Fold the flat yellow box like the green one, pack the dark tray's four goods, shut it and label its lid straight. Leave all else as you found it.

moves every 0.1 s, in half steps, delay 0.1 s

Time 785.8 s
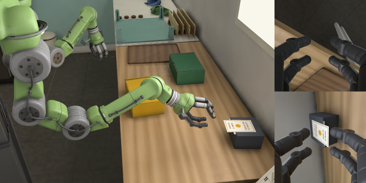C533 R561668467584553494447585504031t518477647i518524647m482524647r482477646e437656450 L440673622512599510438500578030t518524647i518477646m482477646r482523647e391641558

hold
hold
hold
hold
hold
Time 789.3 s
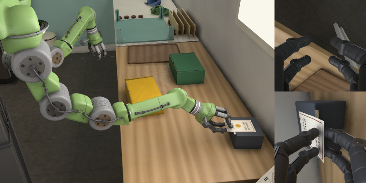C533 R585688477585553495447585503001t518492647i518510647m482508647r482491647e458653457 L439674623512599510437500578030t518524647i518477646m482477646r482523647e391641557

Rt500502499i500496498m500496498r500503498
Rt500506496i500490495m500490494r500509495
Rt500511494i500485492m500484491r500515492
Rt500512494i500485492r500516492
Rr500515493
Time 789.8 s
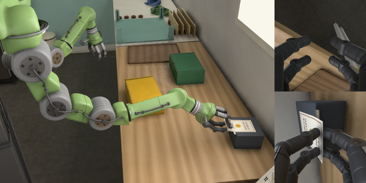C533 R586688477585553495447585503000t518494646i518507646m482506646r482493646e459653457 L439674623512599510437500578030t518524647i518477646m482477646r482523647e391641558

Ri500487494
hold
hold
R496486498
R494468498
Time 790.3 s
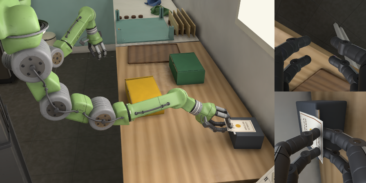C533 R586688477585553495447585503000t518494646i518506646m482506646r482493646e459653457 L439674623512599510437500578030t518524647i518477646m482477646r482523647e391641557

R494450498
R494434500
R498418500
R496414502500498500500
R487414511
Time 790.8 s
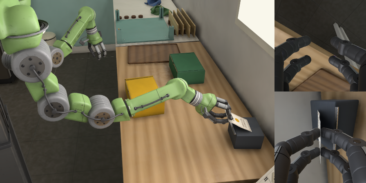C533 R585674477585553495447585503000t518495646i518506646m482505645r482494646e458650457 L439674623512599510437500578030t518524647i518477646m482477646r482523647e391641557

R469424522500498500500
R444448541500496500500
R425472556500494498500
R417488563500494498500
R416498565
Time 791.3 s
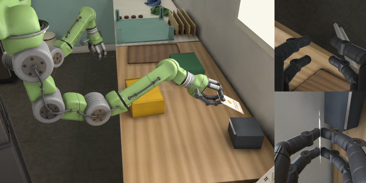C533 R574658486585553498447585501000t518495646i518506646m482505645r482494646e453649459 L439674623512599510437500578030t518524647i518477646m482477646r482523647e391641557

R416502567500496500500
R416504565500494500500
R416502565500492500500
R416502565500494498500
R414500565500494498500
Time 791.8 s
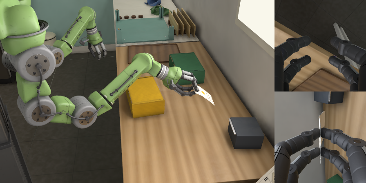C533 R552658504585552502448585498000t518495646i518506646m482505645r482494646e439653461 L439674623512599510437500578030t518524647i518477646m482477646r482523647e391641558

R414502565502494500500
R416502565502494500500
R416502565500494500500m500487494
R416502565500494500500
R416500565500494500500
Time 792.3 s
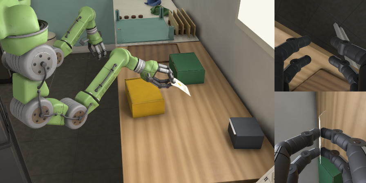C533 R529658522586551507449586496000t518495646i518506646m482505645r482494646e430655462 L439674623512599510437500578030t518524647i518477646m482477646r482523647e391641558

R416500565500494500500
R415500563500494498500
R415502563500492498500
R417502563500492500500
R425500556
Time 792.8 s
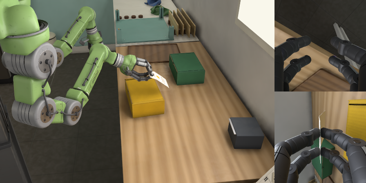C533 R506659540586550511451587493000t518495646i518506646m482505646r482494646e424655466 L439674623512599510437500578030t518524647i518477646m482477646r482523647e391641558

R437500548502496500500
R461500526
hold
hold
R502498496
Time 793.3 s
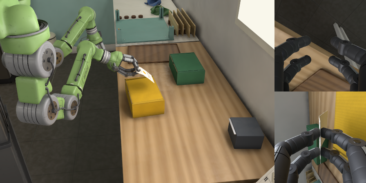C533 R493659550586550514451587492000t518495646i518506646m482505646r482494646e422654471 L439674623512599510437500578030t518524647i518477646m482477646r482523647e391641558

R502500498
R510516499500498500500
R518534501
R516544501500498502500
R506548498500498504500
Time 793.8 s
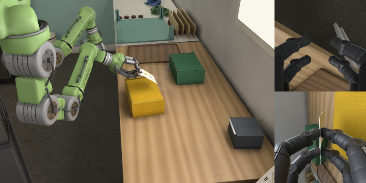C533 R495663551585550515451587491000t518495646i518506646m482505646r482494646e422655470 L439674623512599510437500578030t518524647i518477646m482477646r482523647e391641558

R488544495498498506500
R473542491498498508500m500488495
R469540492499500510500e493500490
R471542492497500514500e496498496
R480540495497500518500e502496500
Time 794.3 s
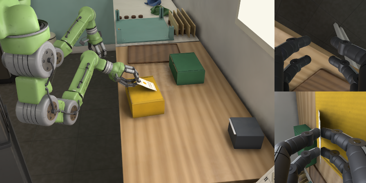C533 R492675550582555515446583490000t518495646i518506646m482505646r482494646e421657468 L439674623512599510437500578030t518524647i518477646m482477646r482523647e391641557

R488536495497500520500
R496520496499500514500
hold
R498500498
hold
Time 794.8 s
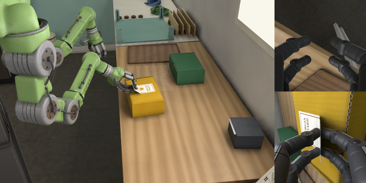C533 R489683550574566514436576488000t518495646i518506646m482505646r482494646e422656468 L439674623512599510437500578030t518524647i518477646m482477646r482523647e391641557

Rt500508496i500490496m500491496r500511495
R502496498498500504500t500503499i500497499m500497499r500504499
R504494498498500508500t500499500i500501500m500501500r500499500
R506492498499500510500t500499500i500501500r500499500
R508492500499500512500t500501500i500499500m500499500r500501500
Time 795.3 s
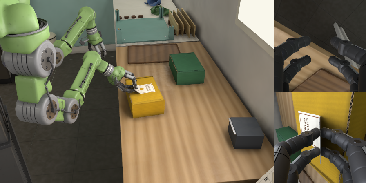C533 R489683550572568513433574487000t518494646i518507646m482506646r482493646e422655469 L439674623512599510437500578030t518524647i518477646m482477646r482523647e391641557

R510494499497500520500t500500499i500500499m500501500r500500499
R512496499494500528500t500498500i500502500m500502500r500498500
R514496499492500533500t500491500i500509500m500510500r500491500
R514498499494500534500t500496500i500505501m500507501r500495500
R514500499494500536500t500493500i500507500m500514501r500493500
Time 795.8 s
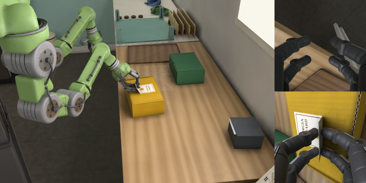C533 R492682550557582510420558485004t518490646i518510646m482507645r482490646e428650475 L439674623512599510437500578030t518524647i518477646m482477646r482523647e391641557

R514502499494500536500t500497500i500503500m500512502r500497500
R514504499492500537500t500492500i500508500m500519502r500492500
R514506499492500537500t500497500i500504500m500513502r500496500
R514506501494500536500t500493500i500508500m500515501r500492500
R512508499494500534500t500496500m500504501r500496500
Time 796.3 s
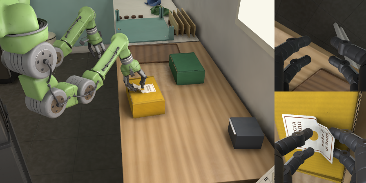C533 R494683551526596505405527482024t518481646i518521646m482525646r482480646e439641484 L439674623512599510437500578030t518524647i518477646m482477646r482523647e391641557

R508506500496500528500t500491500i500511500m500502500r500491500
R504504498497500520500t500496500i500507500m500496500r500495500
R500504496499500514500t500492500i500511500m500502500r500491500
R496502496499500510500t500497500i500508500m500501500r500496500
R492502494t500491500i500514499m500507500r500491500
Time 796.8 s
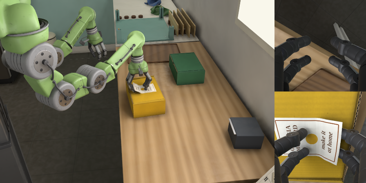C533 R496685551503600501402503481041t518473646i518530646m482529647r482472646e448634489 L439674623512599510437500578030t518524647i518477646m482477646r482523647e391641557

R488504495t500494501i500510500m500502500r500494501
R488504495t500488501i500511500m500507500r500488501
R490504495i500499501m500503500
R492506496t500487500i500502500m500508500r500487500
R492506496t500491500i500499500m500504500
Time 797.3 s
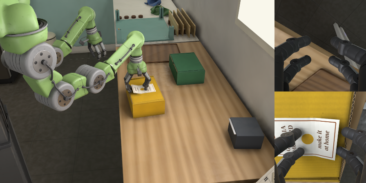C533 R493685550501600501402501481064t518462647i518542647m482536647r482462646e448634489 L439674623512599510437500578030t518524647i518477646m482477646r482523647e391641557

R492506494500500500500t500488499i500507500m500509500r500485500
R494502494t500486498i500514500m500513500r500481499
R508492498t500493500i500516500m500515500r500482499
R526480503498500502500t500501500i500515499m500514499
R538482506t500505501i500510499m500506499r500502500
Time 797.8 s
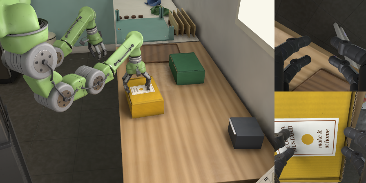C533 R493684550501600500402501482089t518444646i518549647m482548647r482442646e447634488 L439674623512599510437500578030t518524647i518477646m482477646r482523647e391641557

R538496506i500499500m500499500r500509501
R524512501i500495500r500510501
R508520498r500507501
R500514496m500498500
hold
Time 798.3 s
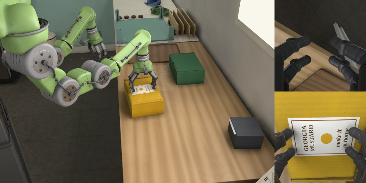C533 R501685552500600500402500482087t518449647i518552646m482552647r482448646e453631491 L439674623512599510437500578030t518524647i518477646m482477646r482523647e391641557

R498508496t500501500i500493501m500494500r500508501
Rt500507500i500486500m500487500r500515500
Rt500512500i500481499m500481499r500522499
Rt500499500i500505500m500505500r500501501
Rt500494500m500512500r500495501
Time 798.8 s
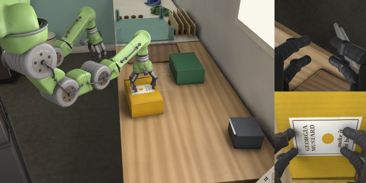C533 R501685552502600501402502482069t518455647i518540646m482540646r482454646e453632491 L439674623512599510437500578030t518524647i518477646m482477646r482523647e391641557

Rt500490500r500491501
Rt500496500i500506500r500491501
R498504496t500499500i500502500m500501500r500491500
R494478496500500500500t500495500i500506500m500505500r500484500
R488448495500500494500t500490500i500511500m500511500r500477498
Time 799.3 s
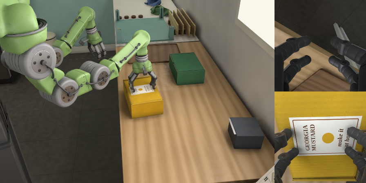C533 R500684552501600501402502481087t518448647i518551647m482551646r482453647e452632491 L439674623513599510437500578030t518524647i518477646m482477646r482523647e391641557

R476422493501500488500t500489500i500512500m500512500r500487499
R461412490503500482500m500508500r500496500
R451410487505500478500r500502501
R445416487503500478500i500501500r500503501
R449428487503500480500
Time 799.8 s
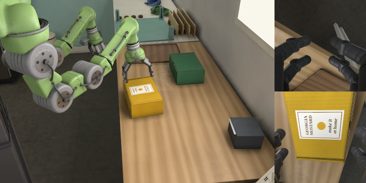C533 R494666551515599503403515482111t518437647i518563647m482563647r482435646e444629487 L439674623512599510437500578030t518524647i518477646m482477646r482523647e391640557

R457440490503500482500
R476464493
R492486496500500496500
hold
hold
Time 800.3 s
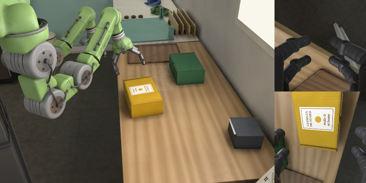C533 R485653549527596506406528482111t518436647i518564647m482563647r482436647e436627484 L439674623512599510437500578030t518524647i518477646m482477646r482523647e391641557

hold
hold
R498498494
R498498494
hold
hold
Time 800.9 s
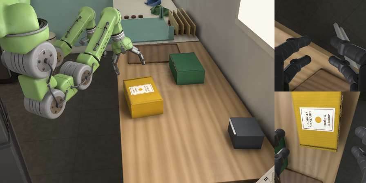C533 R485653549527596505406528482111t518436647i518564647m482563647r482436647e436627484 L439674623512599510437500578030t518524647i518477646m482477646r482523647e391641557

hold
hold
hold
hold
hold
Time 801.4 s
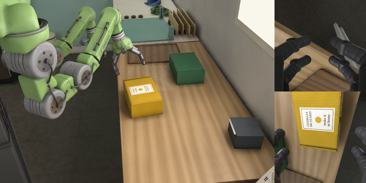C533 R485653549527596505406528482111t518436647i518564647m482563647r482436647e436627484 L439674623512599510437500578030t518524647i518477646m482477646r482523647e391641557

hold
hold
hold
hold
hold
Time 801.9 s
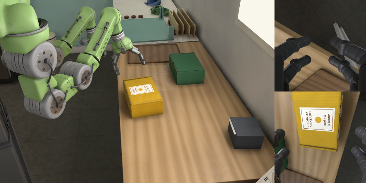C533 R485653549527596505406528482111t518436647i518564647m482563647r482436647e436627484 L439674623512599510437500578030t518524647i518477646m482477646r482523647e391641557

done
